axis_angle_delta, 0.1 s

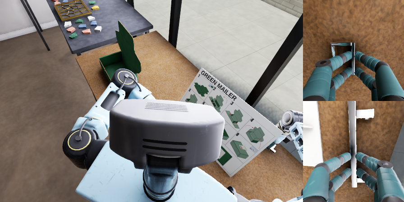R 534 -377 796, -2 7 -100, 89 -46 -5, 7, tips 18 -12 130, 19 11 131, -19 12 130, -19 -11 131. L 263 -5 795, 0 0 -100, 90 -45 0, 0, tips 19 7 131, 19 -9 131, -19 -9 131, -19 8 131. Base. Camera -40 -27 1629, 56 25 -79, 41 -91 -1

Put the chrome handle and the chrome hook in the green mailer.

right position: 0.0 0.0 0.0; rotation: 0.87 0.48 0.13 0.2; gripper: 0.0; thumb: 0.0 1.6 -0.7; index: 0.0 -2.6 -1.5; middle: 0.0 -2.3 -1.2; ring: 0.0 2.6 -1.5
left position: 0.0 0.0 0.0; gripper: 0.0; thumb: 0.0 -1.8 -0.9; index: 0.0 2.6 -1.6; middle: 0.0 2.5 -1.5; ring: 0.0 -2.5 -1.5
base: 0.0 0.0 0.0
